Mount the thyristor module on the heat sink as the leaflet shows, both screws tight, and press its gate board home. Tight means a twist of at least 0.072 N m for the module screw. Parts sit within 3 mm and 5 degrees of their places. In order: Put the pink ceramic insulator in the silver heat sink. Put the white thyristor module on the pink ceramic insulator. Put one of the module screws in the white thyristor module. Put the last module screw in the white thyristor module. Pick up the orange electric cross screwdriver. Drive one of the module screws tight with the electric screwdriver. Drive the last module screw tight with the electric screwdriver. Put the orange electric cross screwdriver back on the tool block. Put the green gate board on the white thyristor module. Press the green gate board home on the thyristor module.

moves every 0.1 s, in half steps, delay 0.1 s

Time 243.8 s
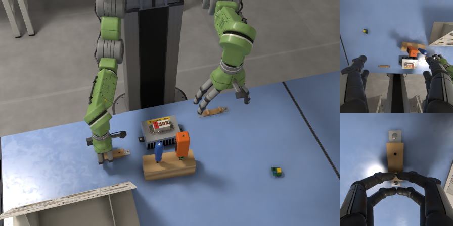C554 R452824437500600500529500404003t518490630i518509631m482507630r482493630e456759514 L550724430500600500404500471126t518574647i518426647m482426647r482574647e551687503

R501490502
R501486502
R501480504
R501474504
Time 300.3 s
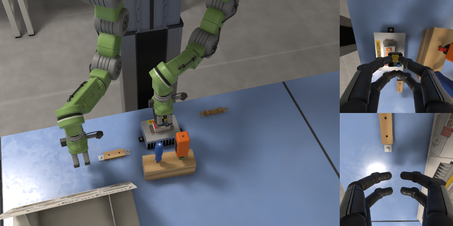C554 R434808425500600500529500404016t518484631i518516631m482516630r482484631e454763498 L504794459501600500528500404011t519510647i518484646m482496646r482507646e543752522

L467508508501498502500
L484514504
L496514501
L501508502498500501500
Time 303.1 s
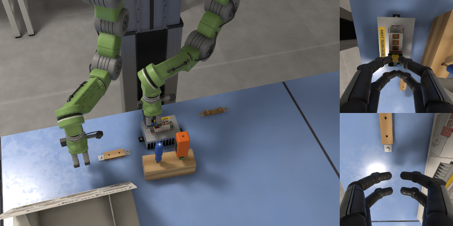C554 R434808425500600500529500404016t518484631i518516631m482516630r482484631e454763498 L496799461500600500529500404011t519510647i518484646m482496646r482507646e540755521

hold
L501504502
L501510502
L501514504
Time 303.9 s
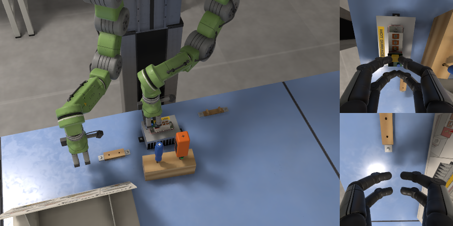C554 R434808426500600500529500404016t518484631i518516631m482516630r482484631e454763498 L496800461501600499529499404010t519510646i518483645m482496646r482507646e540755521

L501526504
L501528504
hold
L501522504
L501514504
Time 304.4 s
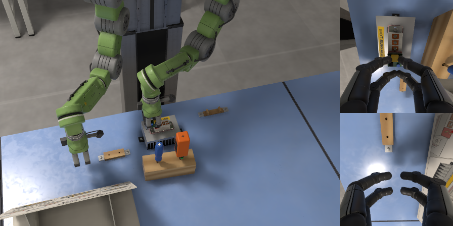C554 R434808426500600500529500404016t518484631i518516631m482516630r482484631e454763498 L496800461501600499529499404011t519510646i518483645m482496646r482507646e540755521

L501508504
L501502504
L501498504
L501496504
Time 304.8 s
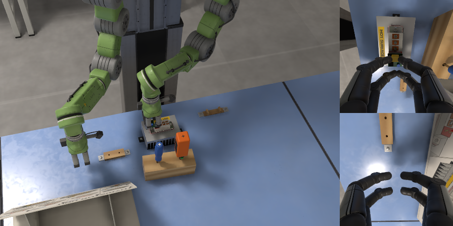C554 R434808425500600500529500404016t518484631i518516631m482516630r482484631e454763498 L496800461501600500529500404011t519510646i518484646m482496646r482507646e540755521

Le503494501
L501498502t500488495i500516494
hold
hold
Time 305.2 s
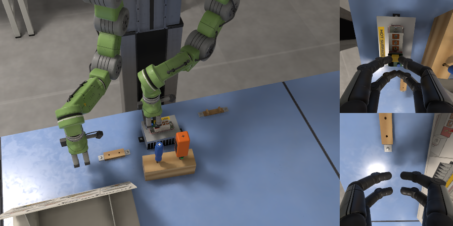C554 R434808425500600500529500404016t518484631i518516631m482516630r482484631e454762498 L496800461500600500529500404011t519511647i518483646m482496646r482507646e540755521

Lt500491496i500513495m500512494r500488494
L501500502t500497499i500504499m500504499r500496499
Lt500501500i500499500m500499500r500501500
L501496502t500502500i500499500m500499500r500501500
L501482502t500502500i500499500m500498500r500502500
L501464502t500502500i500498500r500502500
L501440504t500505500i500495500m500493500r500507500
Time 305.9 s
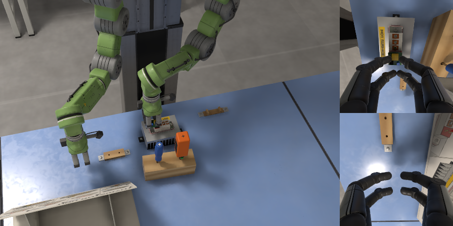C554 R434808425500600500529500404016t518484631i518516631m482516630r482484631e454762498 L496797461500600500529500404015t519513647i518482647m482494647r482509647e540754521

L501420504t500510500i500489500m500484500r500513500
L501412502t500511500i500488500m500482500r500515500
L501416502i500493500
L501424502i500498500
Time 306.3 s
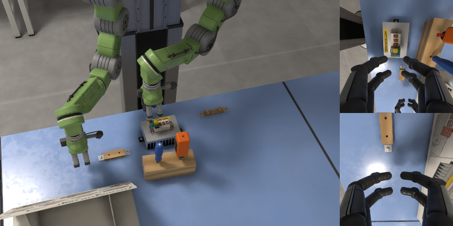C554 R434808425500600500529500404016t518484631i518516631m482516630r482484631e454762498 L496780461500600499529499404037t519524647i518471647m482479647r482522647e539746520

L501438502i500502500
Re500502500 L501466504i500504500e501458502
L501490504
hold
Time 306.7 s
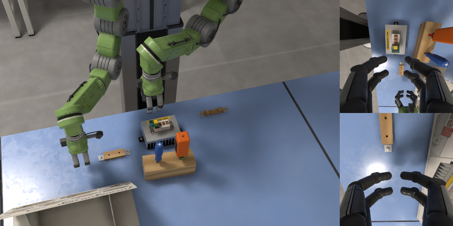C554 R434808425500600500529500404016t518484631i518516631m482516630r482484631e454762498 L496770461500600500529500404037t519526647i518472647m482474647r482526647e539735519

L501498502
L501502502
L501524502
L501546502
L503566503e507538508
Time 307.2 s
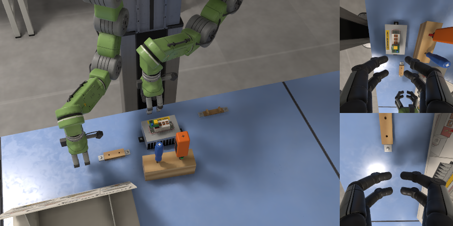C554 R434808425500600500529500404016t518484631i518516631m482516630r482484631e454762498 L496772461500600500529500404036t519526647i518474647m482474647r482526647e539736519

L503574501e509530512
L501574504
L501566504
L501554502
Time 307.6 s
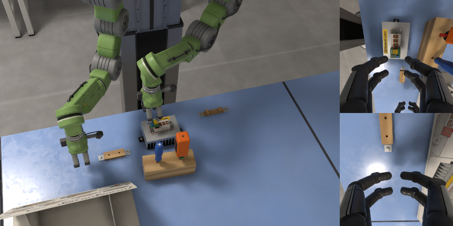C554 R434808425500600500529500404016t518484631i518516631m482516630r482484631e454763498 L496787461501600500529500404036t519526647i518474647m482474647r482526647e540743521

L501546502
L501536504
L501526504
L501514502
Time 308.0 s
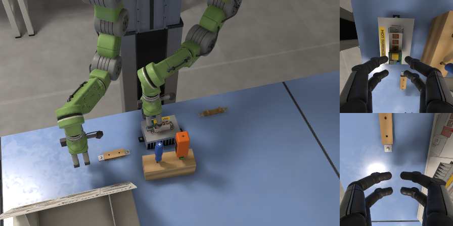C554 R434808425500600500529500404016t518484631i518516631m482516630r482484631e454763498 L496798461501600500529500404036t519526647i518474647m482474647r482526647e541749522

hold
hold
L501498504501500502500
hold
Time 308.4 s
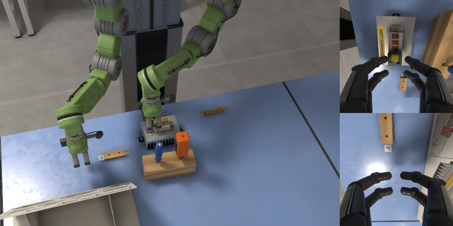C554 R434808425500600500529500404016t518484631i518516631m482516630r482484631e454763498 L496800460500600500529500404036t519526647i518474647m482474647r482526647e541750522

hold
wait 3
Lt500494500i500505500m500505500r500495500
hold
Lt500494500i500505500m500505500r500495500
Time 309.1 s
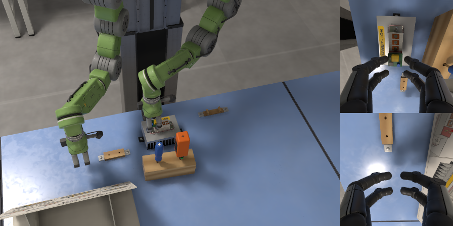C554 R434808425500600500529500404016t518484631i518516631m482516630r482484631e454763498 L496800461500600500529500404030t519522647i518476647m482476647r482524647e541750522

Lt500494500i500505500m500505500r500495500
Lt500494500i500505500m500505500r500495500
Lt500494500i500501500m500505500r500495500
Lt500494500m500505500r500495500
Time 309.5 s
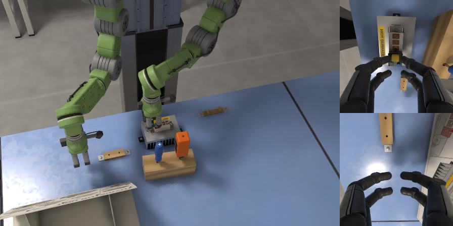C554 R434808425500600500529500404016t518484631i518516631m482516630r482484631e454763498 L496800461500600500529501404018t519514647i518480647m482483647r482517647e541750522

Lt500494500m500505500r500495500
Lt500499500m500505500r500495500
Lm500505500r500495500
Li500501499m500505500r500495500
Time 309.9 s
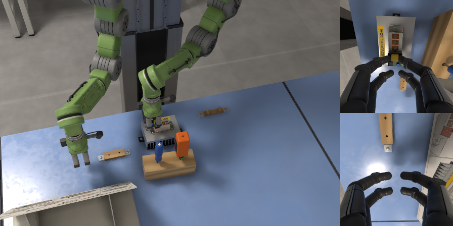C554 R434808425500600500529500404016t518484631i518516631m482516630r482484631e454763498 L496800461500600500529500404017t519512647i518479647m482489647r482512647e541750522

Lm500505500r500495500
Lm500506500r500495500
Lt500496498i500504499m500503498r500497498
Lt500492497i500509498m500507496r500493496
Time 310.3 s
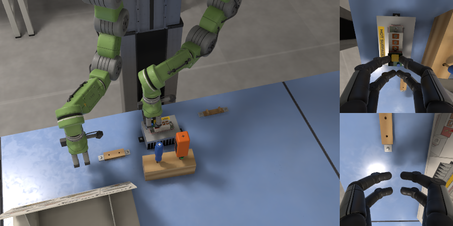C554 R434808425500600500529500404016t518484631i518516631m482516630r482484631e454763498 L496800461500600500529500404015t519512647i518480646m482493647r482507647e541750522

Lr500493496
Li500507498
Lt500493497i500508497m500507497r500492497
Lt500492497i500510497m500509496r500491496
Lt500491496i500511496m500510495r500490495
Lt500490496i500512496m500512495r500489495
Lt500489495i500513495m500513494r500487494
Lt500488495i500515494m500514493r500486493
hold
L501498502
L501496502
L501494502
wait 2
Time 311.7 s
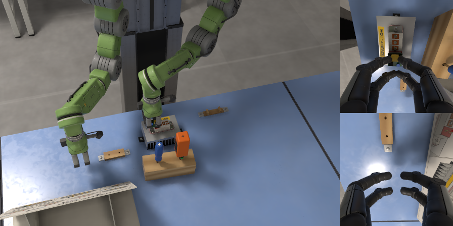C554 R434808425500600500529500404016t518484631i518516631m482516630r482484631e454763498 L496800461500600500529500404011t519510647i518483646m482495645r482506645e541750522

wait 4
L501498504t500494498i500508498m500507497r500493497
L501500504t500501500i500501500m500501500r500499500
Li500499500m500499500r500501500
Lt500501500i500498500m500499500r500501500
L501500502t500501499m500498499r500502499
L501496502t500502500i500497500m500497500r500503500
L501482502t500510499i500492500m500488500r500511500
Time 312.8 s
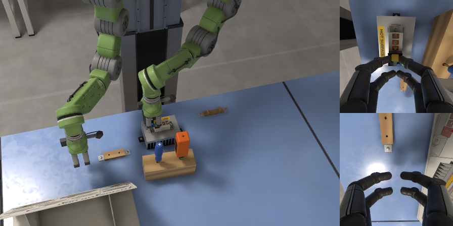C554 R434808425500600500529500404016t518484631i518516631m482516630r482484631e454763498 L496800461500600500529500404016t519512647i518480646m482492646r482508645e541750522

L501464504t500514500i500486500m500483501r500517501
L501440504t500513500i500487500m500483501r500516501
L501420504i500493500
L501412502i500499500r500505500
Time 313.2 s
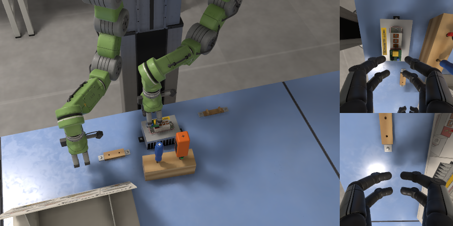C554 R434808425500600500529500404016t518484631i518516631m482516630r482484631e454763498 L496787461499600500529500404045t519527647i518467646m482474647r482525647e540744521

L501414502i500502500
L501424502i500504500
L501440504i500504500r500501500
L501466502i500504500
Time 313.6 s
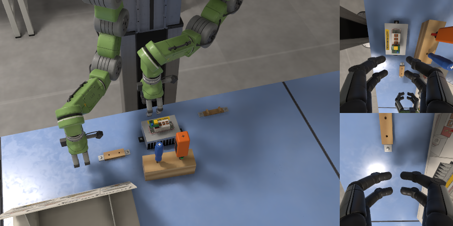C554 R434808425500600500529500404016t518484631i518516631m482516630r482484631e454763498 L496771461499600500529500404042t519528647i518470647m482472647r482527646e539734520

L501488502
hold
hold
hold
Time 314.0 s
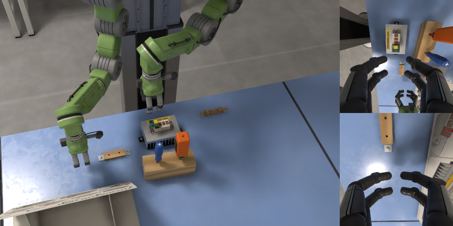C554 R434808425500600500529500404016t518484631i518516631m482516630r482484631e454763498 L496770461500600500529500404040t519528647i518472646m482472647r482528646e539733519

hold
hold
hold
hold
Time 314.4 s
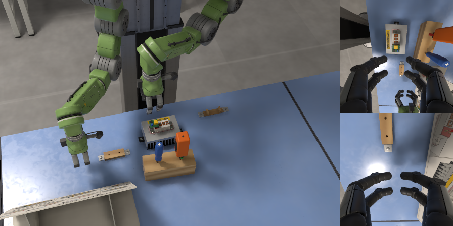C554 R434808425500600500529500404016t518484631i518516631m482516630r482484631e454763498 L496770461500600500529500404040t519528647i518472646m482472647r482528646e539733519

hold
hold
hold
hold
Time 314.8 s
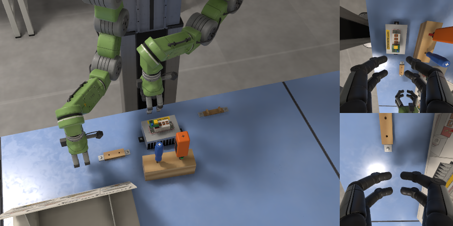C554 R434808425500600500529500404016t518484631i518516631m482516630r482484631e454763498 L496770461500600500529500404040t519528647i518472646m482472647r482528646e539733519

done
